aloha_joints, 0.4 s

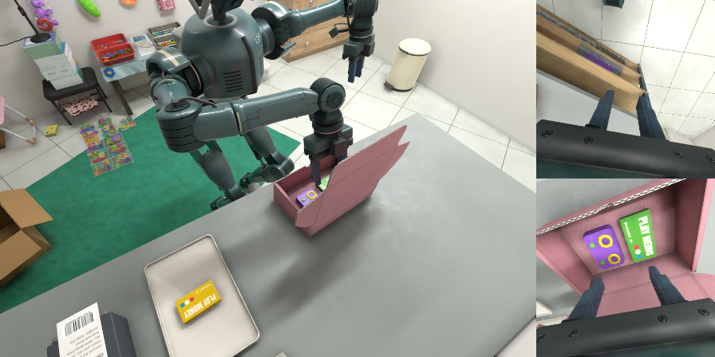R joints 108 28 -98 91 -91 87 -99, 538 -120 121, 29 -9 -95, 32 95 0, 68. L joints 105 67 -80 123 -77 103 -122, 373 268 151, 13 -1 -99, 0 100 -1, 35. Torso joints 248. Base. Camera 713 -537 661, -42 44 -79, 74 67 -2
[1.839, 1.163, -1.390, 2.146, -1.352, 1.792, -2.130, 0.32, 1.893, 0.484, -1.711, 1.584, -1.592, 1.527, -1.732, 0.62, 0.248, 0.000, 0.000, 0.000]

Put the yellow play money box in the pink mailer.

[1.839, 1.163, -1.390, 2.146, -1.352, 1.792, -2.129, 0.32, 1.939, 0.804, -1.735, 1.847, -1.674, 1.566, -1.517, 0.62, 0.248, 0.000, 0.000, 0.000]
